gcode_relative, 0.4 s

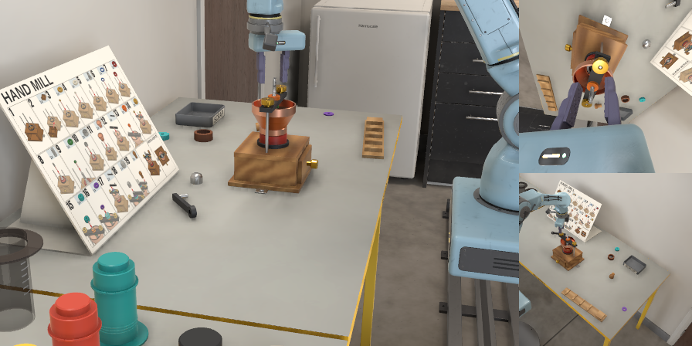R 568 57 989, 0 0 -100, 84 54 0, 35. Base. Camera 230 1432 1312, 23 -91 -35, -97 -25 2

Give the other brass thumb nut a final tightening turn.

G91 G1 X4.3 Y9.7 Z-15.4 A0.0 B0.1 C11.1 S35.3
